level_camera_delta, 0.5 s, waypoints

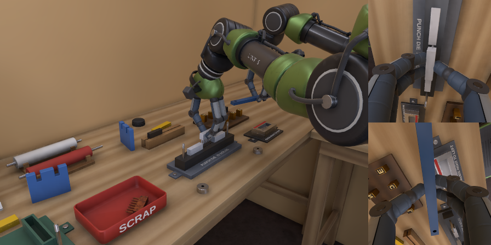R 233 256 864, 4 100 -6, 51 -7 -86, 9, tips 0 -13 144, 12 13 147, -12 13 147. L 60 290 670, 5 100 -5, -74 7 67, 6, tips 0 12 144, 12 -11 146, -12 -11 147. Base. Camera 368, 0 37 93, 100 0 0

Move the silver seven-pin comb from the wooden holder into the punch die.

R500499500500500500491t500528484i500475488m500477488 L500508499497500498494t500482491i500516493m500517492 B500500500
